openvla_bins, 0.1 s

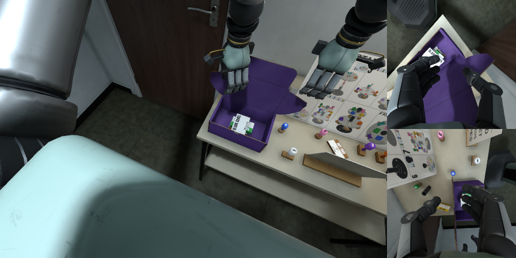R 366 -133 542, 1 50 87, -43 78 -44, 42, tips 0 -31 145, 23 29 146, 0 29 147, -23 29 147. L 118 -159 597, 0 50 87, -32 -82 47, 46, tips 0 32 145, 23 -31 147, 0 -31 147, -23 -31 147. Base. Head 25 60. Camera 665, 0 -50 -87

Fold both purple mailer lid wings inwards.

128 128 128 128 128 128 84 128 128 128 128 128 128 128 128 128 128 128 128 122 114 129 128 143 154 85 128 127 128 128 128 128 128 128 128 128 128 128 128 128 128 128 128
